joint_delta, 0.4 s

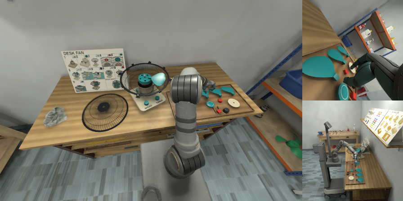R joints -11 30 -41 102 -52 47 96, 425 -321 91, -17 -34 -92, 7 -94 34, 17, tips 13 19 104, 13 61 106, 5 37 62. Torso joints 493. Base. Head -9 53. Camera 14 147 607, 60 -9 -79, -15 -99 0

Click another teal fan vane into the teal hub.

R518539500483509493517501t500500500i501500500m500500500
